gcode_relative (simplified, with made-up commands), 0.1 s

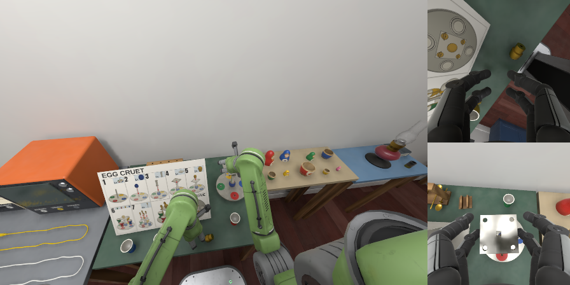R 521 -160 979, 60 4 -80, 7 -100 1, 86, tips 18 -51 147, 18 51 147, -18 41 151, -18 -42 151. L 286 45 880, 0 0 -100, -88 -47 0, 27, tips 18 22 146, 18 -22 146, -18 -22 146, -18 22 146. Base. Camera 113 -13 1531, 72 -11 -69, -16 -99 0

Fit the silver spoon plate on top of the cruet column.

T1 G91 G1 X-2.4 Y-3.1 Z-5.2 A0.2 B-0.3 C-0.7 S86.1
T2 G91 G1 X0.0 Y0.0 Z0.0 A0.0 B0.0 C0.0 S27.3
